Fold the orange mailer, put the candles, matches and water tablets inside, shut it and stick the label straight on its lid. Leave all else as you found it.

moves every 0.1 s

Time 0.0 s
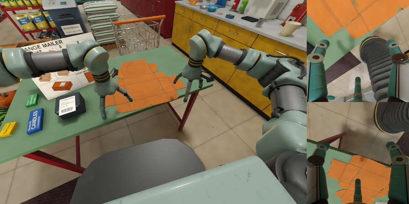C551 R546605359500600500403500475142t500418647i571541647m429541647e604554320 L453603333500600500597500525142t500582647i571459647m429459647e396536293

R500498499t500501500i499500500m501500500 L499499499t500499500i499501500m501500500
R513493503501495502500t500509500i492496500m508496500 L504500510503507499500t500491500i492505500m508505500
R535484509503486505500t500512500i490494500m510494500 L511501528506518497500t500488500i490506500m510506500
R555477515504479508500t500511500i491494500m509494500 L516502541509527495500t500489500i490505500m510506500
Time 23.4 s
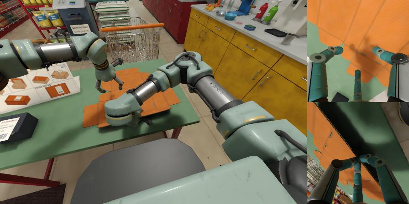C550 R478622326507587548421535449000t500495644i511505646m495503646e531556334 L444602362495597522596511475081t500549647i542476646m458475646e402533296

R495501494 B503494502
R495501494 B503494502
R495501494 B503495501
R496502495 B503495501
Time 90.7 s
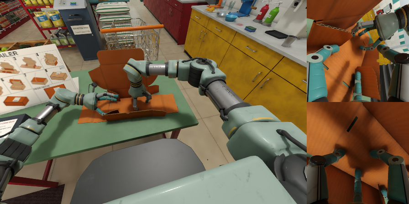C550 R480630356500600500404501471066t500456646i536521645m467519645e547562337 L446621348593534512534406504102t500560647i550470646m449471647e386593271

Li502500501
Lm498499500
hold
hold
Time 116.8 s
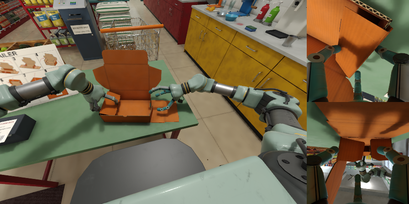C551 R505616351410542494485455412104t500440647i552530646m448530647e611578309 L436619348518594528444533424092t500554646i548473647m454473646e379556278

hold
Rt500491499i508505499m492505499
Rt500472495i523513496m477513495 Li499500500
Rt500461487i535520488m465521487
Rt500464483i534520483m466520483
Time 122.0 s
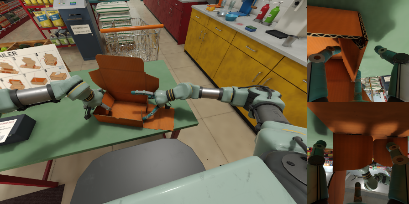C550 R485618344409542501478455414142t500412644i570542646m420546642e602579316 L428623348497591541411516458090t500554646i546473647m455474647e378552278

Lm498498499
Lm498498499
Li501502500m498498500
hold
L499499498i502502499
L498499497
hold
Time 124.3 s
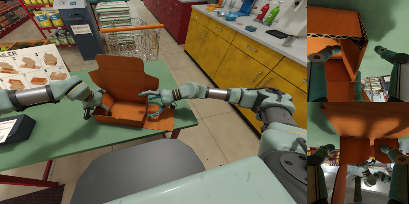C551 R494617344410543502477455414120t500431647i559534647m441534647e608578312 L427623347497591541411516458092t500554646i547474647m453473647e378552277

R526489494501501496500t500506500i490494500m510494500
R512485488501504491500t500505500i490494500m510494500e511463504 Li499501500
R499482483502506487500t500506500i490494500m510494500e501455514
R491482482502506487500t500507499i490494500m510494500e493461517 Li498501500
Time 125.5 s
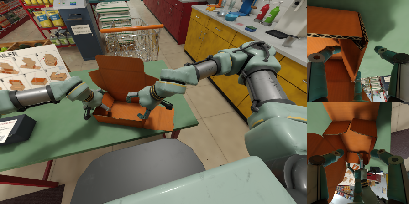C551 R484599326447581526439485422073t500454647i538522647m463521647e581546332 L427624347497591541411516458091t500554646i547473647m454473646e378553277

R466482471505514473500m498501500
R471497479505513475500i501501500
R478513488504511478500
R487529499503508484500e444499493 Li499501500m500499501
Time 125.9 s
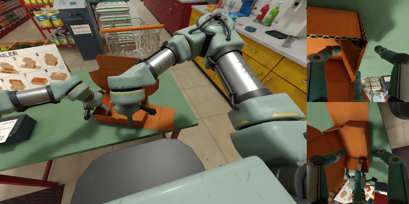C550 R473599319484591538425514435074t500455647i539522647m461522647e543529335 L428624347498591541411516458091t500554646i547473647m454473646e378553278

R494537505502506489500
R499537506501503494500
R501531504
R501527503 Lm501500500
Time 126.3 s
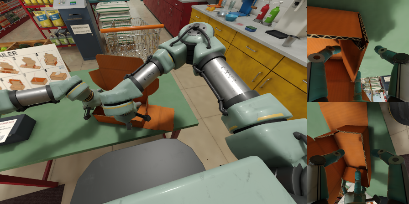C551 R472611321492591540424521438074t500455647i539523647m461522647e532535334 L428623347497591541411516458092t500554646i546473647m453472647e378553277

R502525502
R502519505
R503511509 Lm501500499
R504505510500499500500 L501499499500499501500
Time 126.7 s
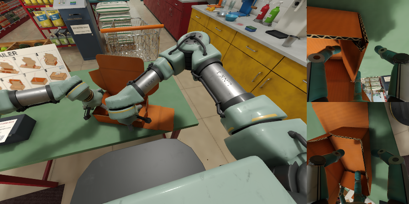C551 R473618323492591540424521438074t500455647i539523647m461522647e533541335 L428623347497591541411516458092t500554646i546473647m453473647e378553277

R505501509500498500500 L502499499500498501500
R506499508500496500500e512496502 L503498499500497501500
R507498509500495500500e513493502 L504498499501495500500e504498506
R509498511500493500500e517494502 L505499498501493500500i500501500
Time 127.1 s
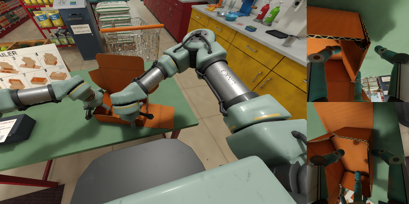C551 R474618326491591539427521435075t500455647i540524647m461522647e537539335 L428623347495591541412516455091t500554646i546473647m454473646e379552279

R511498513500492500500i499499500e522497503 L505499498500491500500
R513499514500490501500i499498500 L506499498500490501500
R513499515500490501500 L507498498500490501500
R513499516501489500500 L508499497500490500500
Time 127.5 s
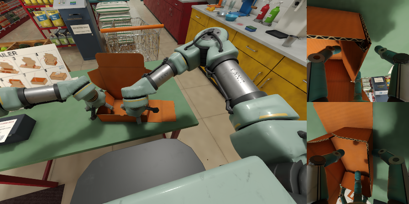C551 R478618332485591538436520426075t500455647i540523647m461522647e545539336 L430623347490591540419516443091t500554646i546473646m454473646e381552281

R513499516501489500500i498498500 L508499497500490500500m500500501e510509509
R512498516500489500500 L508499497500490500500e508514507
R511498515500490500500 L508499498500490501500e510518508
R510499513500492500500 L507499498500491501500e508518506
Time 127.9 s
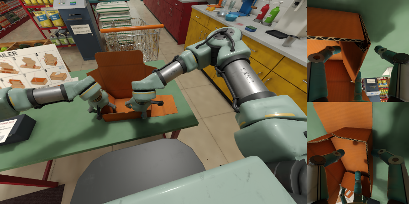C551 R482618338480591535447521418074t500455647i539523647m461522647e555538336 L432623346485591538428516433092t500554646i546473646m453474647e384556284

R508498511500493500500 L507498498500493500500i501502500m501499500e509516506
R506499508500495500500i499498499 L505499498500495500500e505512503
R504499505500496500500 L503499499500497500500e505509503
R503499502 L502499499
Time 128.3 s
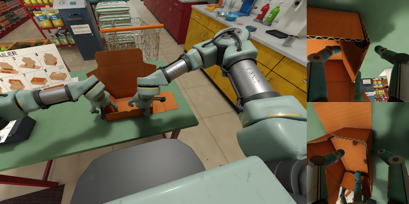C551 R484618341478591534453520414074t500455647i538522646m461522647e560538336 L434623345482591537432516428092t500554646i547473646m453473647e386560285

hold
L501499499501500501500
Ri500499500 Lm501499499
hold
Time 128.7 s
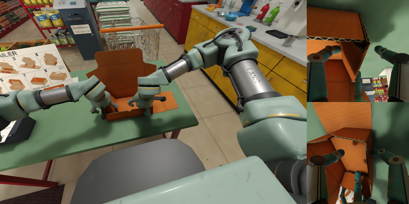C551 R484618341478591534453520414074t500455647i538522646m461522647e561538336 L434623346482591538432516428092t500554646i547473646m453474647e386561285

Ri500500501
Lm501498500
hold
R501499499 L501498499
hold
Li500502501
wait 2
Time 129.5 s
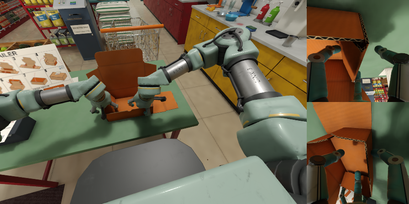C551 R485618341478591534453520414074t500455647i539522647m461522647e561538336 L434623346482591537432516428092t500554646i547473647m454473646e386561285

R500480500493513501500i500500499 Li499501500
R499463502484526501500
R495457509477541500500i500501500
R491469516473549497500e477491500 Lm500499500
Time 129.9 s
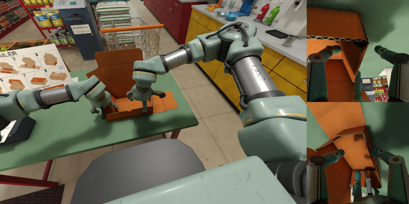C551 R484609343486596524430507429074t500455647i539522646m461522647e560534336 L434623346482591537432516428092t500554646i547473647m454473646e386561285

R485488526475549495500
R481505533480543494500
R486527525488528495500
R493543512 Li499502499
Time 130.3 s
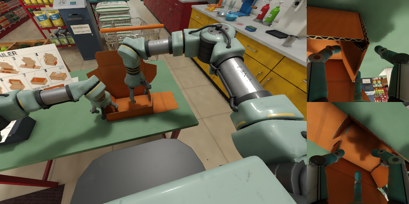C551 R479609352500600501403500475074t500455647i539523647m461522647e547537336 L434623345482591537432516428092t500554646i547473647m454473646e387561285

R500550502
R502548499501500500500
R502536499 Li499501500m499499501
R501524499
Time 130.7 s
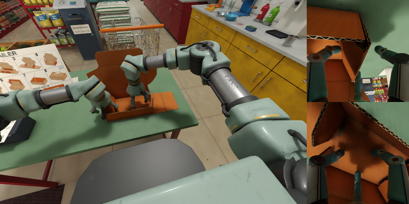C551 R478625353501600500403500478074t500455647i539523647m461522647e544549337 L434623345482591538432516428092t500554646i547473646m453473646e386561285

R501515500
R501512499 Lm501499500
R502510499
hold
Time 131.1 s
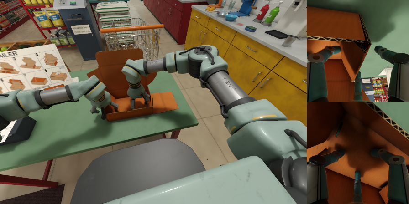C550 R478630354499600500403500478074t500455646i539522646m461522646e544551337 L434623346482591538432516428092t500554646i547473646m453472647e386561286

hold
Rm500501501 L497500499500509501500m501500499
L493500499501517502500
R502509499m500502501 L491500498501518503500m502500499
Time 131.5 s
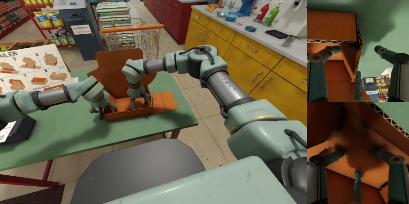C550 R478630354500600500403500478074t500455646i539522646m461522646e544551337 L433623346484591540426516435092t500554646i546472646m452473647e384561284

L493499499500513502500i499503501m502499500
L496498499499509502500
Ri499501501 L497496499498508501500
Ri499501502 L497496499498508501500i499504500
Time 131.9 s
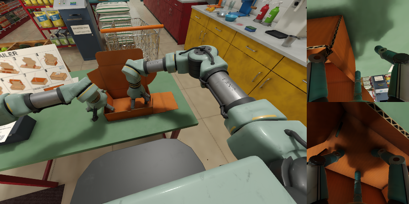C550 R478630354499600500402500478074t500455646i539522646m461522646e544551337 L431623346488590541417513446092t500554646i547472647m454473646e381560281

L496495499498508501500m500500501
L496495500498508502500m499500500
Rm499503502 L496495500497509502500i499505500
Ri499502502 L496495500496509502500
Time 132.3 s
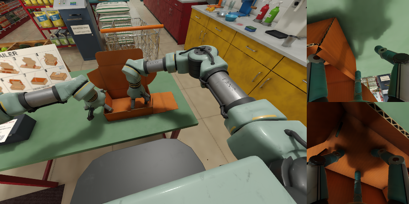C550 R478630354499600500402499478074t500455646i539522646m461522646e544552337 L430622345491591539411511455093t500554646i548470647m453474647e380559280

Rt500501501 L496495500496509502500i498507499m500499500
L497496500497508502500i497509499m500498500
L498497500498507502500i496511499
Rm498503501 L498498499m500496500
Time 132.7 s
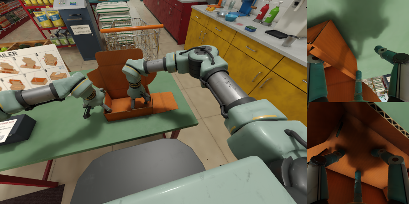C550 R478630354499600500402499478074t500456647i539523647m462522647e544551337 L429621346492593537408507463094t500554646i548467647m453476647e379557280

L498498499499503501500i495513499
L499500499i494514499m500494500
Rt500499500 L499502499i494515499
Rm498503500 L499504499i493516499m500493500
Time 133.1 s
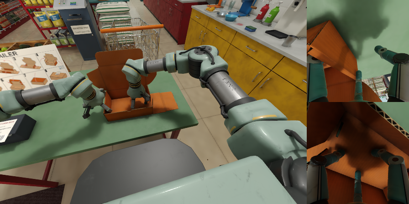C550 R478630354499600500403499478074t500456647i539523647m462522647e544551337 L429621346492593537407507464094t500554646i548467646m453476647e379557280

L499505499i493517499m501492500
Rt500499499 L499506499i494518499
L499507499i494518499m502492500
Rm498503501 L499508499i494519499m502491500
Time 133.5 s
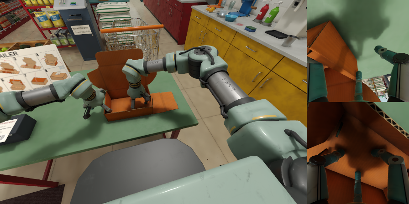C550 R478630354499600499403499478074t500455646i539522647m461522646e544552338 L429622346493592538407508464094t500554646i546468646m451476646e379558280

Ri499502501 L498509499i494519499m503491500
Li495520499m504490500
Li495520500m505490500
Li496521500
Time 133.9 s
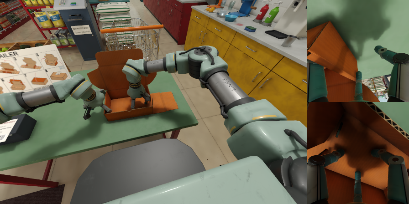C550 R478630354499600500402499478074t500454646i539522646m461522646e544552338 L429622346494592538407509463093t500554646i546470645m451475646e379559280

Li496521500m506489500
Rt500501501 Li496521500
Lm507489500
Li496521499m507488500
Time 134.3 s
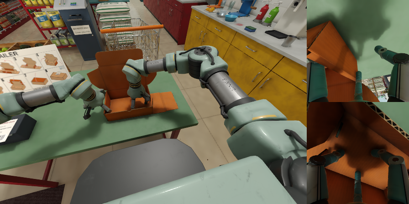C550 R478630354499600500402499478074t500455647i539523647m461523647e544552338 L429622346494592538408509463092t500554646i546472646m451475646e379559280

Lm507488500
L499503499499502503500i496521499m507488500
L500497499500501503500
L499494499499503503500i496521499m507487500
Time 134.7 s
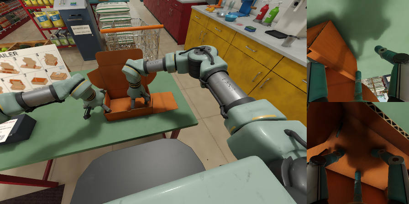C550 R478630354499600500402499478074t500455647i539523646m461523647e543552338 L429622346494592538408509462092t500554646i547472647m453474647e379559279

Ri500501501 L499494499498506504500
Rm498503501 L499495499498509504500
L499496499498510504500i493522498e502491503
L499496498499509504500i492523497m503486498
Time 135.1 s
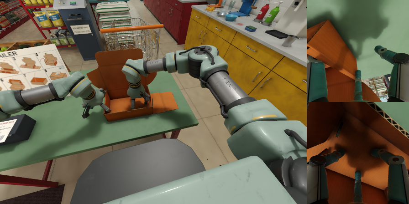C550 R478630353500600500402499478074t500455647i539523646m461523646e544551337 L428621346493593536407507465093t500554646i550470647m455476648e379557279

Ri499501501 L500497498i491525497
L501499497m503484498
Rt500500499 L501500498i490526496m502483498
Rm497502501 L501502498i489527496m502482498
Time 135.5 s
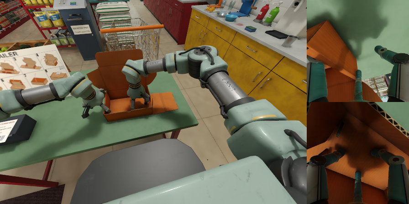C550 R478630353499600500402499478074t500455647i540523646m462523646e544552337 L428622346492593537406506466092t500554646i549470647m455477647e380557280

L501504498499506502500m502481498
Ri498500501 L501505498i489528495m502481498
L501507498m502480498
L500508498i489528495
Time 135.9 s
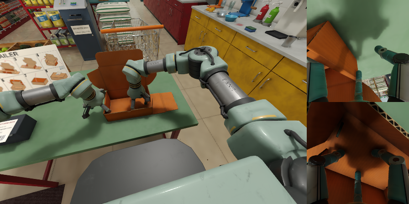C550 R478631354499600500403499478074t500455646i539523646m461523646e544552337 L428622346493593537406507466092t500554646i547470646m453476646e379558280

Ri499499501 L500508498i490529495m503479498
L500508498m504479498
Rt500499501i499499502 Li491530496m505478498
Ri499498502
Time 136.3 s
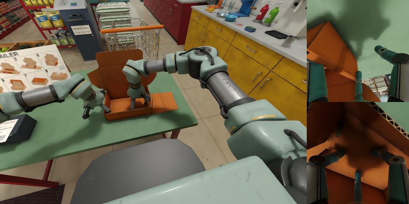C550 R478631354499600500402499478074t500455646i539524646m461523646e544552338 L428623347494592538406508466092t500554646i546471646m452476646e379558280

Li491530496m505478498
Li491531496m506477498
hold
Li491532496m506476498
hold
Ri499498501 L502504498499502503500i491533496m507475498
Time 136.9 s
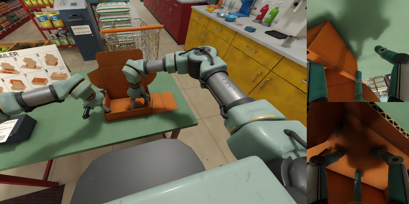C550 R478630354499600500402499478074t500455647i539523647m461523647e544552338 L428623347494592538406508466093t500554646i547471646m452475646e379558279

L505500497501495501500
L507490496502492500500i491533496
Ri499498501 L507476496502493501500
Ri499498501 L506460495502498502500
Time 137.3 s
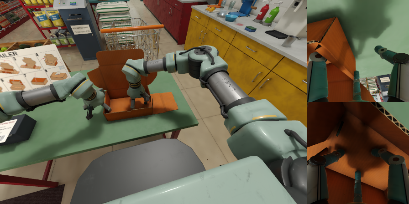C550 R478630353499600499402499478074t500455647i540522646m462522646e544552337 L430621345491592538413511453091t500554646i548479647m455469647e380558279

L504448494i491526494m505481496
Rm495503502 L498457494i488521495m504482496e494472496
L490480494i492507498m499502500e492484492
L488504496i499490502m496515502
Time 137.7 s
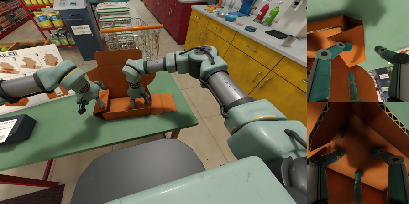C550 R478630354499600500403499478075t500455647i539522647m460523647e544552338 L428606343490591540412511454086t500554646i539499643m458456645e378549279

Rm498502501 L493513499i506478503m496516502
Rt500501500 L499514500i509477502m498510501
Li510480501m497508500
L501506501i513481502m498505500
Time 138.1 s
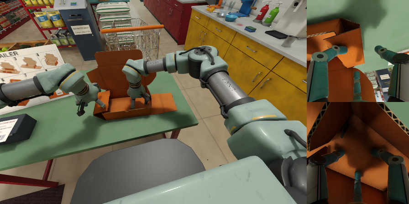C550 R478630354499600500402499478075t500454647i539522647m460522647e544552338 L427609343491591540411511455083t500554646i538485644m454471646e377550278

Li516480502
Ri499500501 Li518481502
Rm499503501 Li520479502
Rm499503500 Li521478501
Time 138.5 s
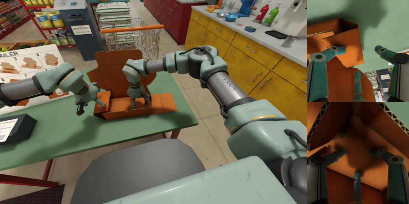C550 R478630354499600500402499478075t500454647i539522647m460522647e544552338 L427609344491592539411511455086t500554646i540480645m453472646e377550278

Rt500502499 Li522477500
Rm500503500 L502502501i523477500
Ri499500501 L501492500i523477499
Rt500500501m500503501 L495480496i523481498
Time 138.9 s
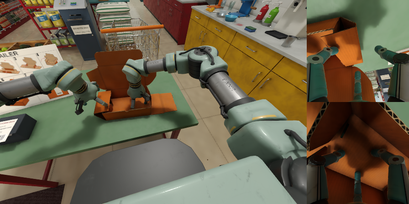C550 R478630354499600499402499478074t500456646i539522646m460522646e544552338 L426607343491592539411511455100t500554646i553461646m453472646e377550277

Rt500499501i499501501m500503501 L485468489i517487497
Rt500498501 L480465486i498506501
L485477490i487516502
Rm500502501 L494491496i485516502
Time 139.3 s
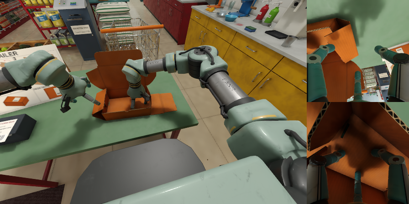C550 R478630354499600500402499478074t500457646i539522646m460523646e544552338 L420597339491591540411511455098t500554646i554466646m453473646e373544271

Rt500497500 L500498500i490510500
hold
Rt500496500i498501501 Li498502500
hold
Rt500497501
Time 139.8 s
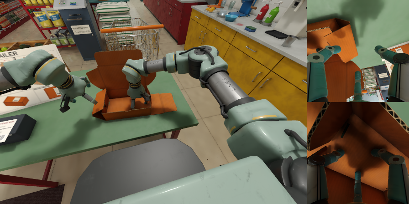C550 R478630354499600500402499478075t500454646i540522646m461523646e544552337 L420597339490591540412510455092t500554646i547473646m453473646e372543271

L501499501
Rt500499501
Rm501503502
hold
L501500500
